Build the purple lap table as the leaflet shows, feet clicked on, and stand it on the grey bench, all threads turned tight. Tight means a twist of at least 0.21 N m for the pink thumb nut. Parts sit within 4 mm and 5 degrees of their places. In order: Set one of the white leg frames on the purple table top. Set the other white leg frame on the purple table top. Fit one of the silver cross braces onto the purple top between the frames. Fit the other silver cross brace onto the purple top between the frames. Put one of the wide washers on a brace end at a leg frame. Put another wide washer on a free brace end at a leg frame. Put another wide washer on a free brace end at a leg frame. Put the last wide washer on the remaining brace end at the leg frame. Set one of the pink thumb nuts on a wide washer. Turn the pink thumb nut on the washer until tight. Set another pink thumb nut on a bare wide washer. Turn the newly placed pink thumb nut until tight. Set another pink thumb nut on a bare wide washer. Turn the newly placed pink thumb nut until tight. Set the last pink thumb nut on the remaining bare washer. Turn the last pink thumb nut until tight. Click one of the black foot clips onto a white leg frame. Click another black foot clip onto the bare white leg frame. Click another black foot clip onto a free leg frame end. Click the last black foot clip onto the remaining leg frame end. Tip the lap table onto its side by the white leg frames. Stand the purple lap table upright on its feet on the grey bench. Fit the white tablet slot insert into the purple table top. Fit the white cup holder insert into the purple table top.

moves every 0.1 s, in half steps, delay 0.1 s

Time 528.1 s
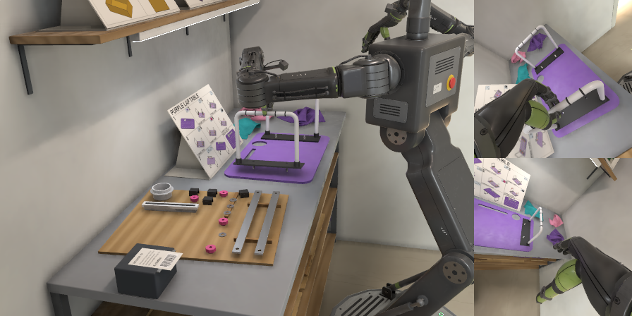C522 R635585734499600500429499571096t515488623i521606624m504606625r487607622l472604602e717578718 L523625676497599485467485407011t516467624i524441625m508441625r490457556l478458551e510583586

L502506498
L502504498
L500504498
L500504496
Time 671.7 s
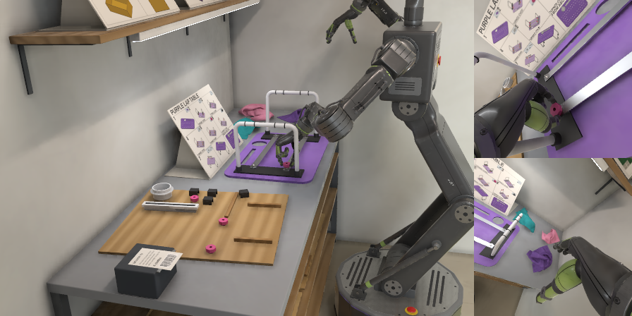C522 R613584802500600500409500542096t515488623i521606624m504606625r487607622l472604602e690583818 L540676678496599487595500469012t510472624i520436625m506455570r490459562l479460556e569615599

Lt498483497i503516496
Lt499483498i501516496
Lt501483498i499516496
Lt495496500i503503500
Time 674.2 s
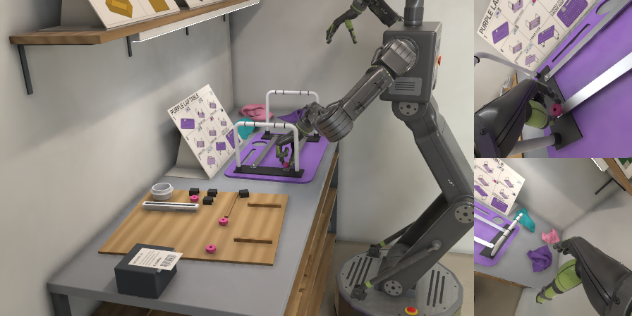C522 R613584802500600500409500542096t515488623i521606624m504606625r487607622l472604602e690583818 L540676678496599487595500469006t501469625i529441626m506455570r490459562l479460556e570615599

Lt495501499i503497499
L500500498t501504499i499495499
Lt509508500i492492500
Lt515509500i486492500
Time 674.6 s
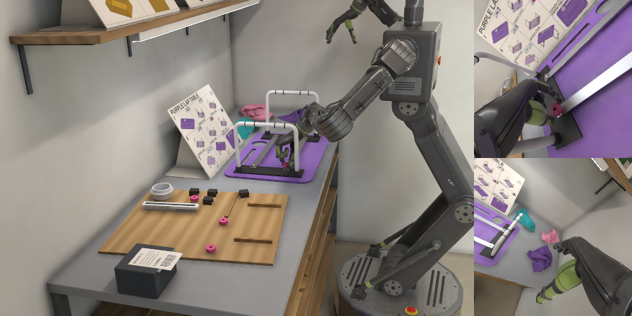C522 R613584802500600500409500542096t515488623i521606624m504606625r487607622l472604602e690583818 L540676678496599487595500469009t498470624i531437625m506455570r490459562l479460556e570615599

Lt515506500i486495500
Lt509499499i491502499
Lt505490498i497510498
Lt502485497i501515497
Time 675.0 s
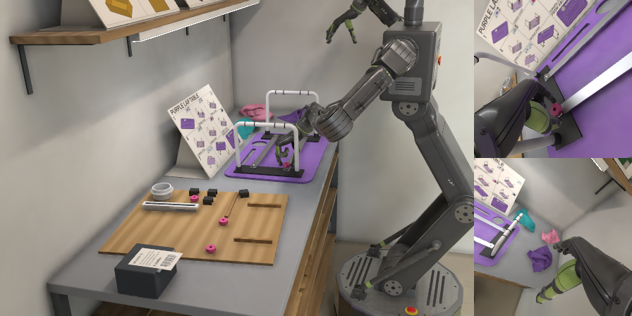C522 R613584802500600500409500542096t515488623i521606624m504606625r487607622l472604602e690583818 L540676678496599487595500469017t514476624i516432625m506455570r490459562l479460556e569615599

Lt499486497i502515497
Lt498486497
Lt498486497i503514496
Lt497485497i504514496
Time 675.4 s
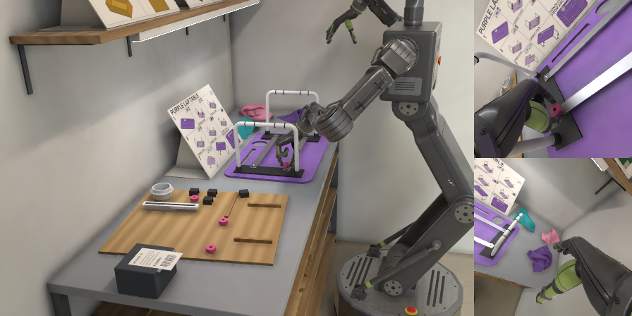C522 R613584802500600500409500542096t515488623i521606624m504606625r487607622l472604602e690583818 L540676678496599487595500469013t513473624i516435625m506455570r490459562l479460556e569615599

Lt497484497i505514496
Lt497483497i504515496
Lt498482497i503516496
Lt499482497i501516496
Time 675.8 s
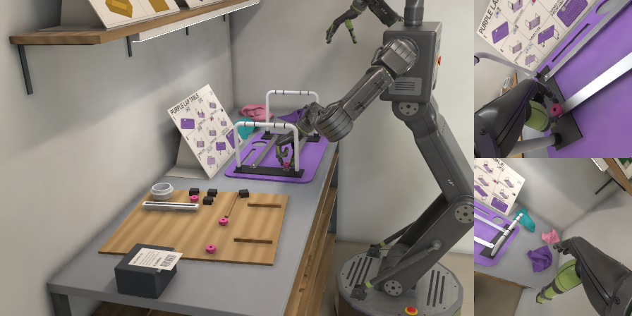C522 R613584802500600500409500542096t515488623i521606624m504606625r487607622l472604602e690583818 L540676678496599487595500469010t506471625i525437626m506455570r490459562l479460556e569615599

Lt501482498i499516496
Lt496496500i503503500
Lt495498500i504500500
Lt495500499i505498499
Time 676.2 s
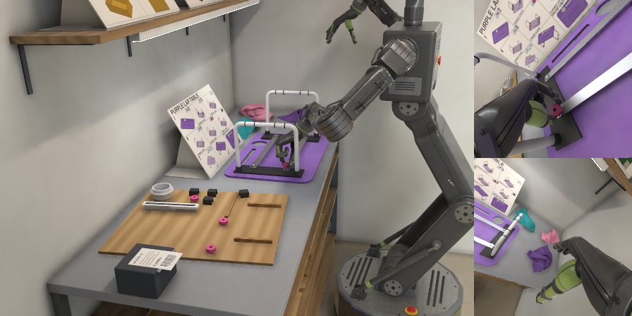C522 R613584802500600500409500542096t515488623i521606624m504606625r487607622l472604602e690583818 L541676678496599487595500469007t499470625i530440626m506455570r490459562l479460556e569615599

Lt499502499i501496499
Lt506507500i495493500
Lt513509500i487492500
L502498498t516507500i485493500
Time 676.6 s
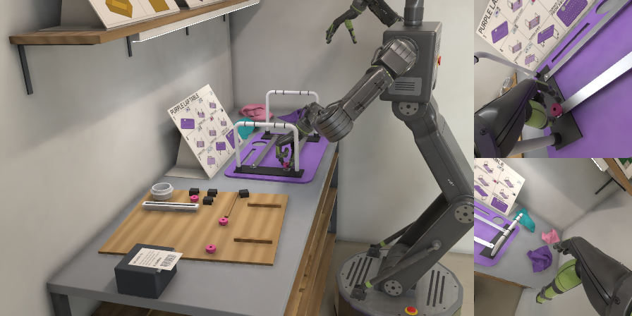C522 R613584802500600500409500542096t515488623i521606624m504606625r487607622l472604602e690583818 L540676678496599487595500469015t503474625i526433625m506455570r490459562l479460556e570615599

Lt512502499i489499500
Lt506494499i495507499
Lt503486498i500514498
Lt501485497i501515497
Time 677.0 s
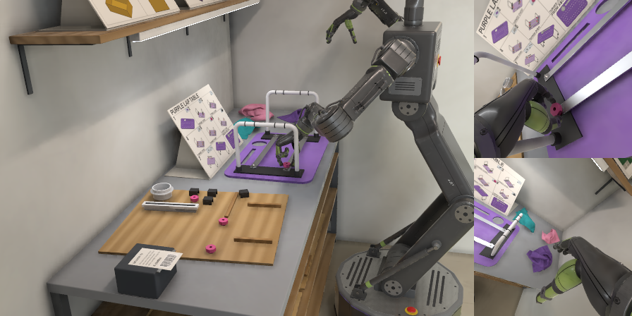C522 R613584802500600500409500542096t515488623i521606624m504606625r487607622l472604602e690583818 L540676678496599487595500469014t515474624i516434625m506455570r490459562l479460556e570615599

Lt498486497i502514497
Li503514496
Lt497486497i504515496
Lt496485497i504515496
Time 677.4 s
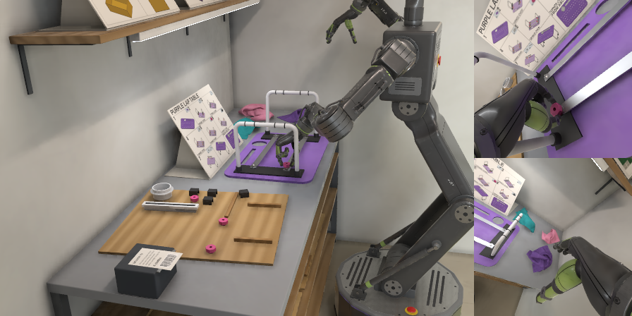C522 R613584802500600500409500542096t515488623i521606624m504606625r487607622l472604602e690583818 L540676678496599487595500469013t512473624i518435626m506455570r490459562l479460556e570615599

Lt496484497i504516496
Lt497483497i503516495
Lt498482497i502517495
Lt500482498i500517496
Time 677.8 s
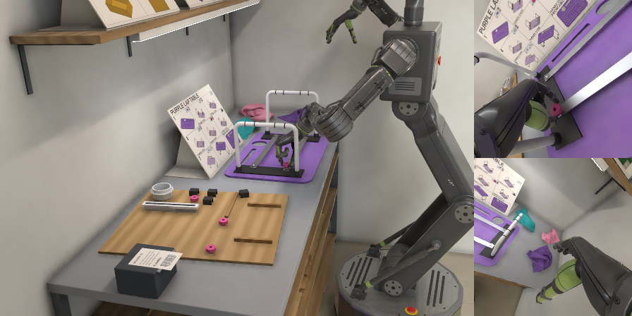C522 R613584802500600500409500542096t515488623i521606624m504606625r487607622l472604602e690583818 L540676678496599487595500469010t505471625i525437626m506455570r490459562l479460556e570615599

hold
Lt496498500i504502500
Lt495500499i505499499
Lt496502499i503497499
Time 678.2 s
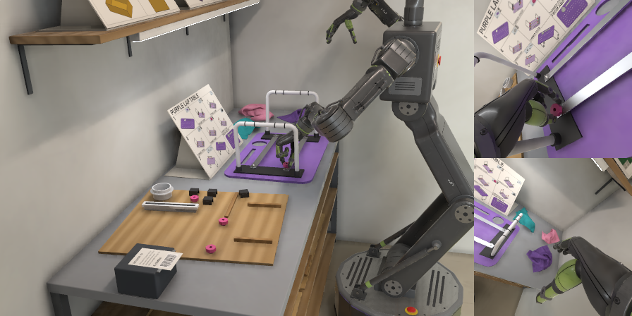C522 R613584802500600500409500542096t515488623i521606624m504606625r487607622l472604602e690583818 L541676678496599487595500469006t499469625i531440626m506455570r490459562l479460556e570615599

Lt502505500i497494500
Lt510508500i490492500
Lt515508500i485493500
Lt514504500i487497500
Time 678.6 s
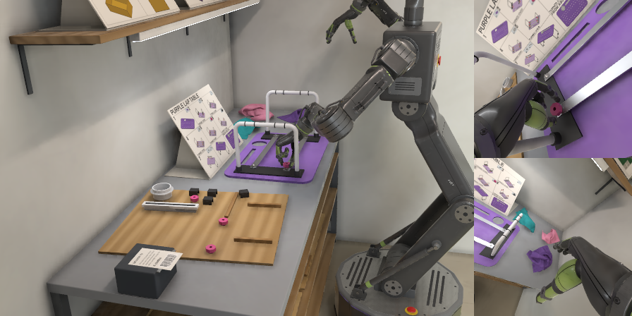C522 R613584802500600500409500542096t515488623i521606624m504606625r487607622l472604602e690583818 L541676678496599487595500469017t506475625i523432626m506455570r490459562l479460556e570615599

Lt509498499i493503499
Lt504489498i498511498
Lt502485497i501515497
Lt499486497i502515497
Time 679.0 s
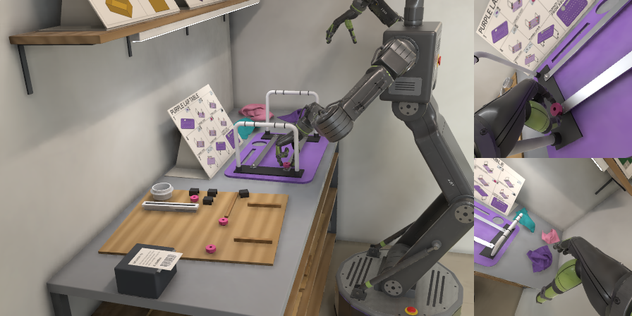C522 R613584802500600500409500542096t515488623i521606624m504606625r487607622l472604602e690583818 L540676678496599487595500469014t514474624i515434625m506455570r490459562l479460556e570615599

Lt498486497
Lt497486497i503514496
Lt497485497i504515496
Lt497484497i505515496
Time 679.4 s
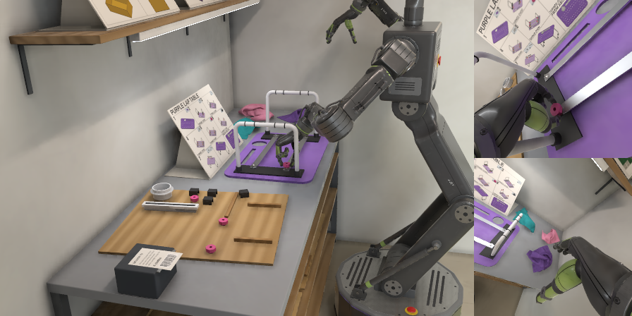C522 R613584802500600500409500542096t515488623i521606624m504606625r487607622l472604602e690583818 L540676678496599487595500469013t510473624i518435626m506455570r490459562l479460556e570615599

Lt498483497i504516496
Lt499482498i503516496
Lt501482498i501516496
Lt502483498i499515496
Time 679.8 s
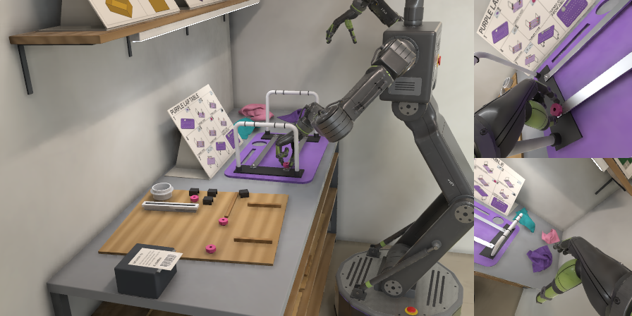C522 R613584802500600500409500542096t515488623i521606624m504606625r487607622l472604602e690583818 L540676678496599487595500469006t503469625i527440626m506455570r490459562l479460556e570615599

Lt497498500i503502500
Lt495501500i504499500
Lt496502500i504497500
L500500498t500504499i500495499
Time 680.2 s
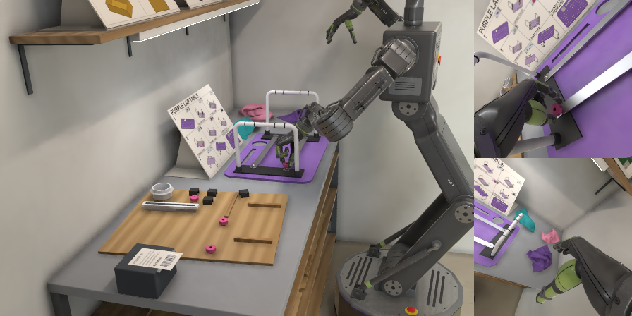C522 R613584802500600500409500542096t515488623i521606624m504606625r487607622l472604602e690583818 L541676678496599487595500469006t497469625i532440626m506455570r490459562l479460556e570615599

Lt508507500i493492500
Lt514509500i487492500
Lt515507499i485494500
Lt510501499i490501499
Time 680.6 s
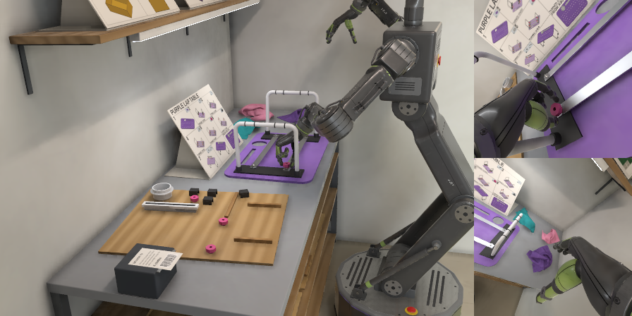C522 R613584802500600500409500542096t515488623i521606624m504606625r487607622l472604602e690583818 L540676678496599487595500469019t510476625i520431626m506455570r490459562l479460556e570615599

Lt505492498i496509498
Lt502486498i500515498
Lt499485497i502515497
Lt498487497
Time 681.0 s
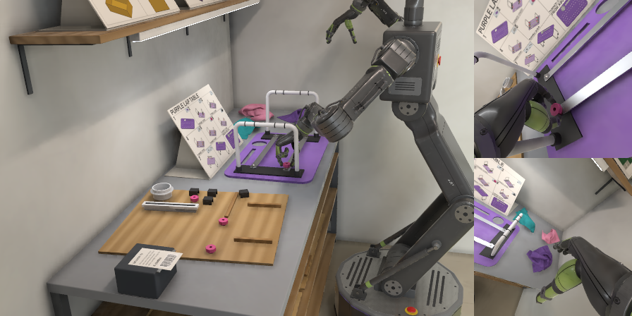C522 R613584802500600500409500542096t515488623i521606624m504606625r487607622l472604602e689583818 L540676678496599487595500469013t514473624i516435625m506455570r490459562l479460556e570615599

Lt498486497i503513496
Lt497486497i503514496
Lt497484497i504514496
Lt497483497i504514496
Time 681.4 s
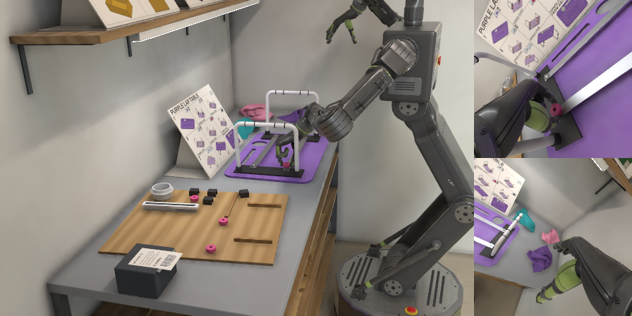C522 R613584802500600500409500542096t515488623i521606624m504606625r487607622l472604602e690583818 L540676678496599487595500469012t510473624i519436626m506455570r490459562l479460556e570615599

Lt498483497i504515496
Lt500482497i502515496
Lt501483498i500515496
Lt496496500i503502500
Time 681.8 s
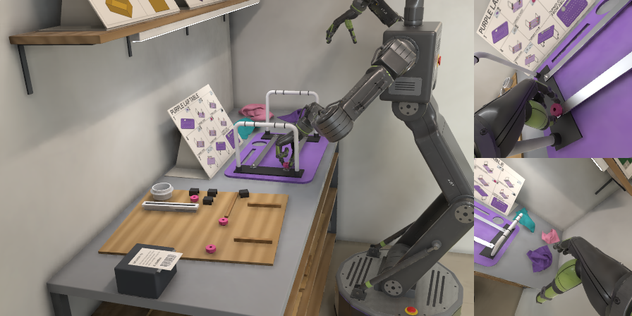C522 R613584802500600500409500542096t515488623i521606624m504606625r487607622l472604602e690583818 L540676678496599487595500469006t502468625i528441625m506455570r490459562l479460556e570615599

Lt495499500i504500500
Lt495501499i505497500
Lt498503500i502496500
Lt504507500i496493500
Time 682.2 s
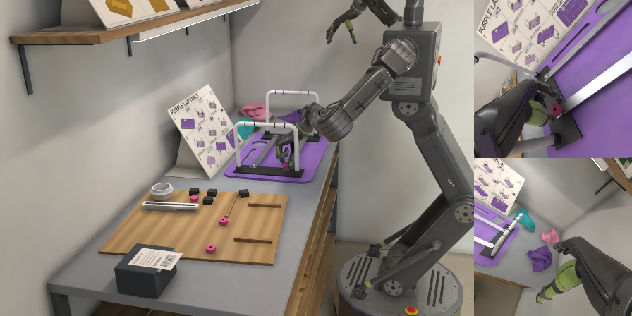C522 R613584802500600500409500542096t515488623i521606624m504606625r487607622l472604602e690583818 L540676678496599487595500469007t497469624i533439625m506455570r490459562l479460556e570615599

Lt512509500i489492500
Lt516507500i485493500
Lt513503499i488498500
Lt507495499i493505499
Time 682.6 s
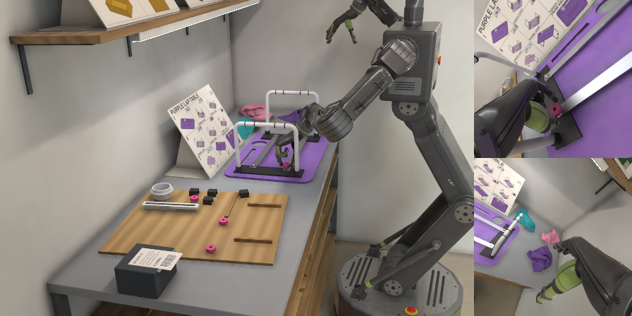C522 R613584802500600500409500542096t515488623i521606624m504606625r487607622l472604602e690583818 L540676678496599487595500469019t512477624i518430626m506455570r490459562l479460556e570615599

Lt503488498i499513498
Lt502485497i501515497
Lt498487497i502514497
Lt497487497
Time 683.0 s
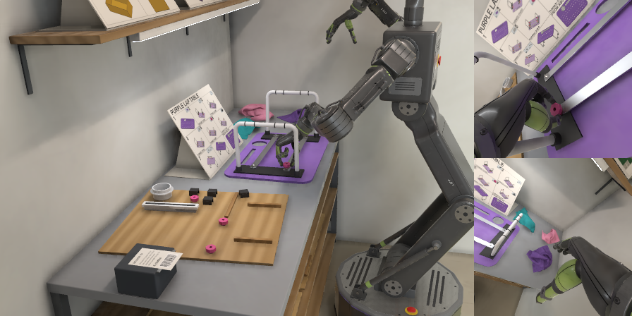C522 R613584802500600500409500542096t515488623i521606624m504606625r487607622l472604602e690583818 L540676678496599487595500469013t514473624i516435625m506455570r490459562l479460556e570615599

Lt497486497i504513496
Lt497485497i505514496
Lt497484497i505514496
Lt498483497i503515496
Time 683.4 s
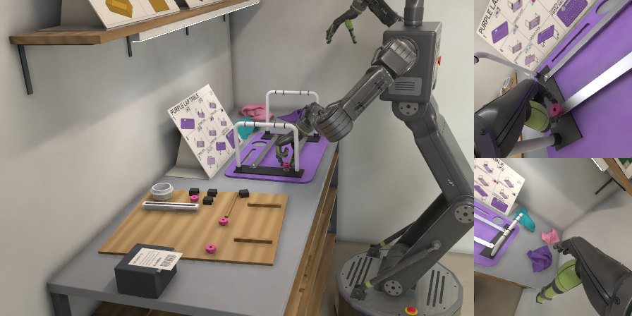C522 R613584802500600500409500542096t515488623i521606624m504606625r487607622l472604602e690583818 L540676678496599487595500469011t508472624i522437626m506455570r490459562l479460556e570615599

Lt499483498i502515496
Lt500483498i500515496
Lt502483498i498515496
Lt496498499i503501500
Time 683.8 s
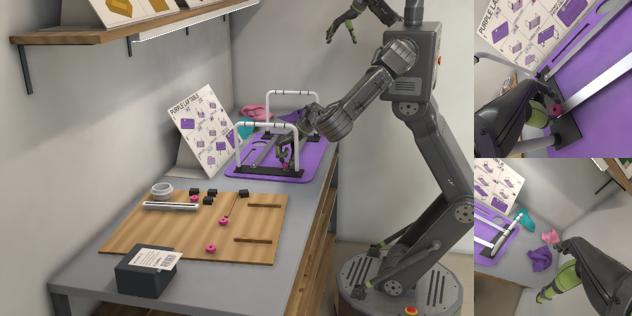C522 R613584802500600500409500542096t515488623i521606624m504606625r487607622l472604602e690583818 L540676678496599487595500469005t502468625i528441625m506455570r490459562l479460556e570615599

Lt495501499i505498500
Li504497500
Lt501505500i499494500
Lt508508500i491492500
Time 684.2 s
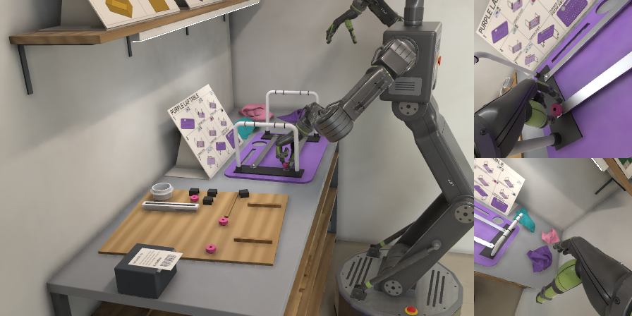C522 R613584802500600500409500542096t515488623i521606624m504606625r487607622l472604602e690583818 L540676678496599487595500469008t497469624i532438626m506455570r490459562l479460556e570615599

Lt515509500i486492500
Lt515506500i486495500
Lt510499499i492502499
Lt505490498i497510498
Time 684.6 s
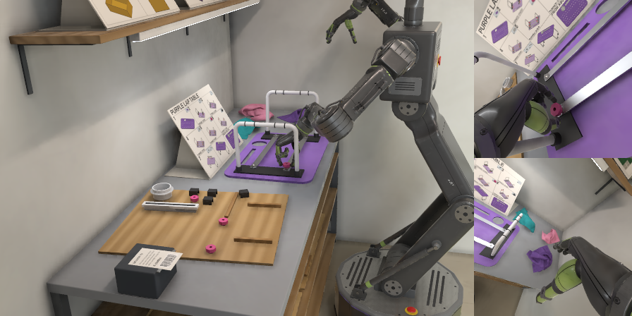C522 R613584802500600500409500542096t515488623i521606624m504606625r487607622l472604602e690583818 L540676678496599487595500469019t514477624i516431625m506455570r490459562l479460556e570615599

Lt502485497i500515497
Lt498486498i501514497
Li502513497
Lt497486497i503513496
Lt497486497i504514496
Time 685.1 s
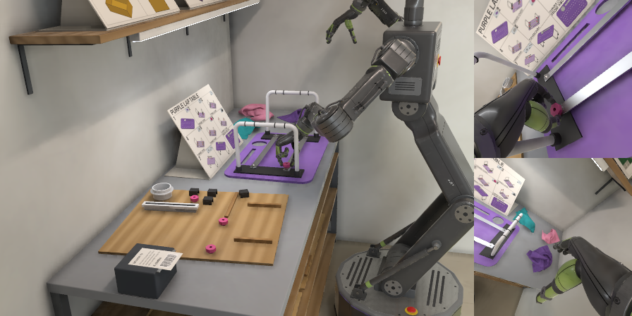C522 R613584802500600500409500542096t515488623i521606624m504606625r487607622l472604602e690583818 L540676678496599487595500469013t513473624i516435625m506455570r490459562l479460556e570615599

Lt497485497i505514496
Lt497484497i505515496
Lt498483497i504515496
Lt499482497i501516496
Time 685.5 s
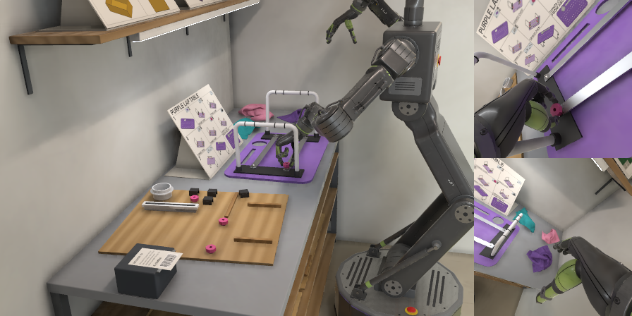C522 R613584802500600500409500542096t515488623i521606624m504606625r487607622l472604602e690583818 L540676678496599487595500469010t507472624i524437625m506455570r490459562l479460556e570615599

Lt501482498i499515496
Lt496496500i503502500
Lt495499500i504499500
Lt495500499i505498500
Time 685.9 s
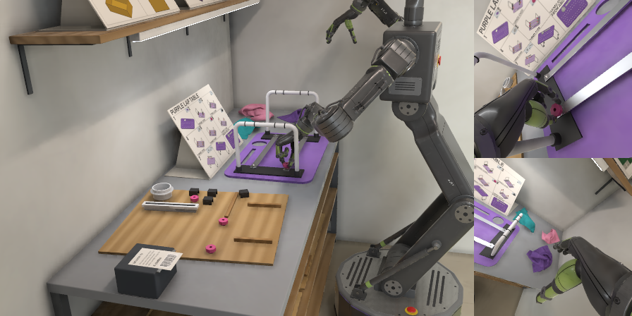C522 R613584802500600500409500542096t515488623i521606624m504606625r487607622l472604602e690583818 L540676678496599487595500469006t500469625i530440626m506455570r490459562l479460556e570615599

Lt499503500i501496500
Lt506507500i495493500
Lt513509500i487492500
Lt516507500i485494500
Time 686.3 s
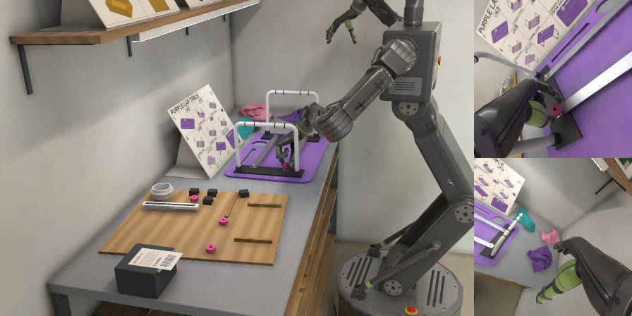C522 R613584802500600500409500542096t515488623i521606624m504606625r487607622l472604602e690583818 L540676678496599487595500469012t501472625i529435626m506455570r490459562l479460556e570615599

Lt511502500i489499500
Lt506494499i495507499
Lt503487497i500514497
Lt502485497i501515497
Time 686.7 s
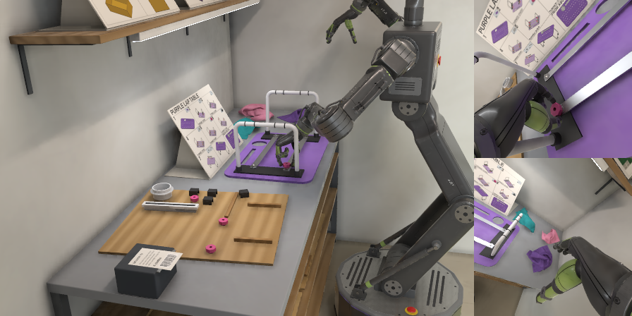C522 R613584802500600500409500542096t515488623i521606624m504606625r487607622l472604602e690583818 L540676678496599487595500469015t514474624i516434625m506455570r490459562l479460556e570615599

Lt498486497i502514497
L502498498i503513496
Lt497486497i504514496
Lt497485497i504514496
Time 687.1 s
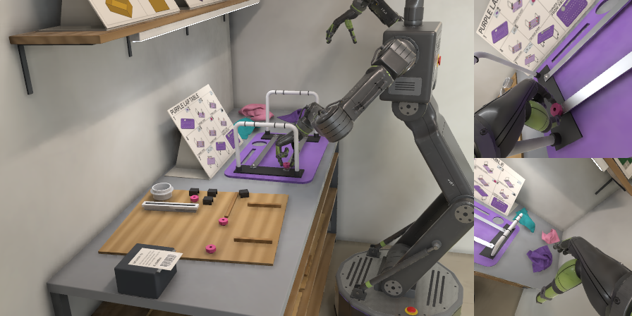C522 R613584802500600500409500542096t515488623i521606624m504606625r487607622l472604602e690583818 L540676678496599487595500469013t512473624i518435626m506455570r490459562l479460556e570615599

Lt497484497i504515496
Lt497483497i503516496
Lt499482498i502516496
Lt500482498i500516496
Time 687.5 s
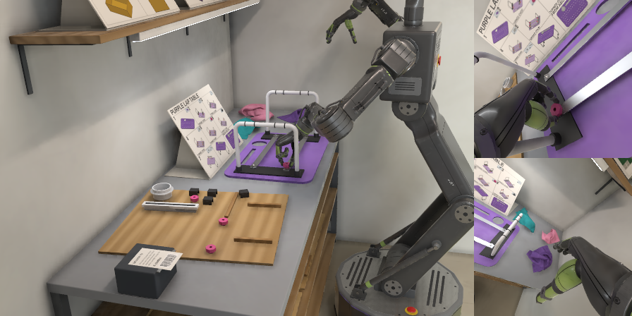C522 R613584802500600500409500542096t515488623i521606624m504606625r487607622l472604602e690583818 L540676678496599487595500469008t504470625i526438626m506455570r490459562l479460556e570615599

hold
Lt495498499i503501499
Lt495501499i505498499
Lt497502500i503497500
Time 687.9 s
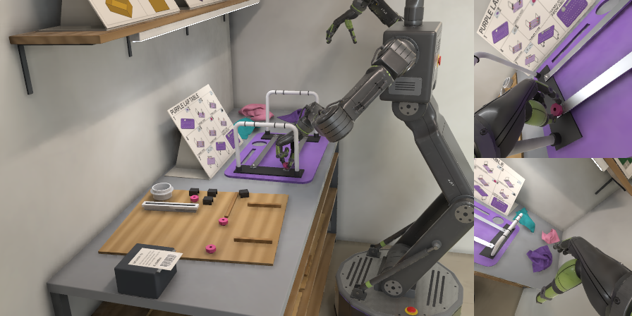C522 R613584802500600500409500542096t515488623i521606624m504606625r487607622l472604602e690583818 L540676678496599487595500469005t498468624i531440625m506455570r490459562l479460556e570615599

Lt503506500i498494500
Lt510508500i490492500
Lt515508500i485493500
Lt514505499i487497500
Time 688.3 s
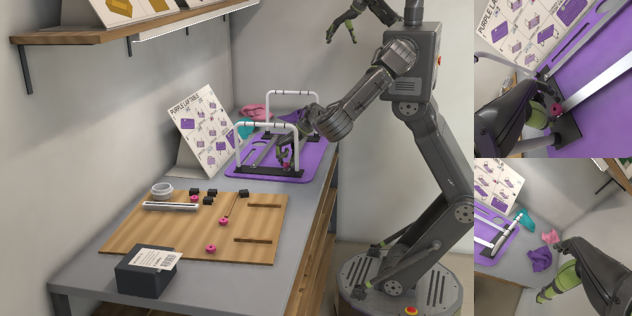C522 R613584802500600500409500542096t515488623i521606624m504606625r487607622l472604602e690583818 L541676678496599487595500469017t506475625i523431625m506455570r490459562l479460556e570615599

Lt508498499i492504499
Lt504489498i498511498
Lt502485497i501515497
Lt498486497i502515497
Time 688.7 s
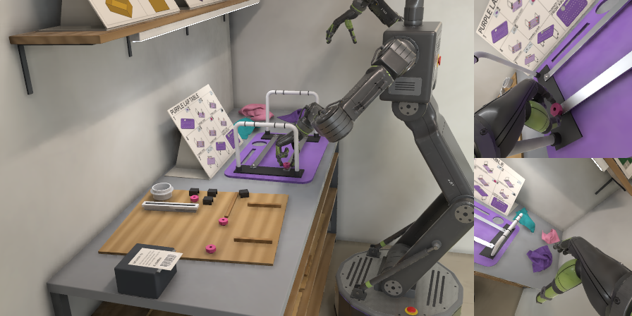C522 R613584802500600500409500542096t515488623i521606624m504606625r487607622l472604602e690583818 L540676678496599487595500469014t514473624i516434625m506455570r490459562l479460556e570615599

hold
Lt497486497i503514496
Lt497485497i504514496
Lt496484497i505515496
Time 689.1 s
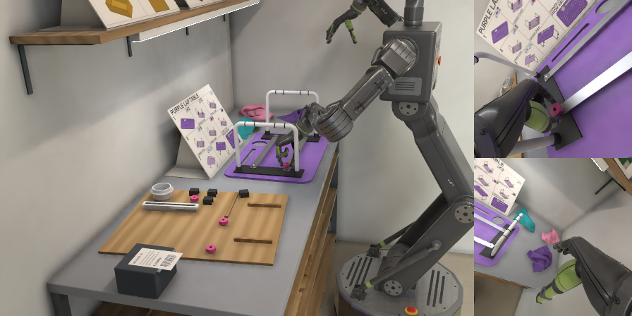C522 R613584802500600500409500542096t515488623i521606624m504606625r487607622l472604602e690583818 L540676678496599487595500469013t511473624i518435626m506455570r490459562l479460556e570615599

Lt497483497i505516496
Lt498482498i503516496
Li501516496
Lt502482498i499516496
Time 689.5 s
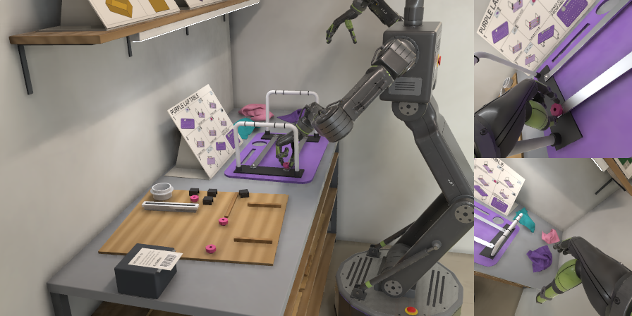C522 R613584802500600500409500542096t515488623i521606624m504606625r487607622l472604602e690583818 L540676678496599487595500469008t503470625i527438626m506455570r490459562l479460556e570615599

Lt496496499i503503499
Lt495499499i504500499
Lt495501499i503498499
L500500498t500504500i500496500
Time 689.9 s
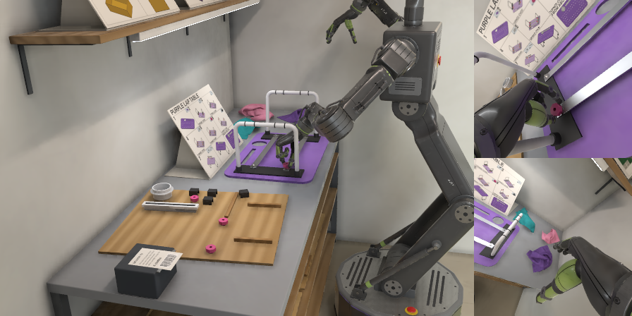C522 R613584802500600500409500542096t515488623i521606624m504606625r487607622l472604602e690583818 L541676678496599487595500469006t497468624i532440625m506455570r490459562l479460556e570615599

Lt507508500i493492500
Lt514508500i486492500
Lt515506500i485494500
Lt510500499i490500500
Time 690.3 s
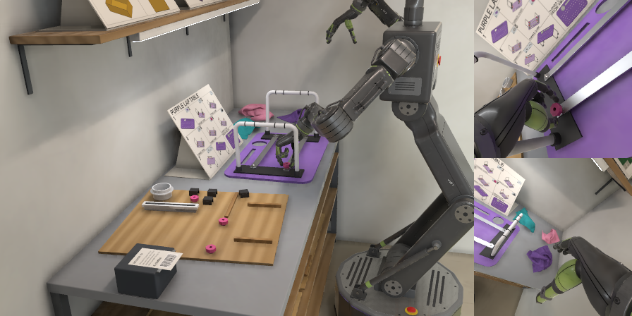C522 R613584802500600500409500542096t515488623i521606624m504606625r487607622l472604602e690583818 L540676678496599487595500469018t510476624i520431625m506455570r490459562l479460556e570615599

Lt505492499i496508499
Lt502486497i500515497
Lt499485497i502516497
hold
Lt498486497i503514496
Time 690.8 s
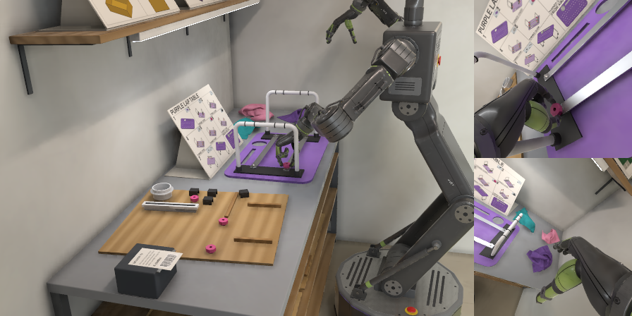C522 R613584802500600500409500542096t515488623i521606624m504606625r487607622l472604602e690583818 L540676678496599487595500469014t513474624i516434626m506455570r490459562l479460556e570615599

Lt498485497i504514496
Lt497484497i505515496
Lt497483497i505515496
Lt498482497i504516496
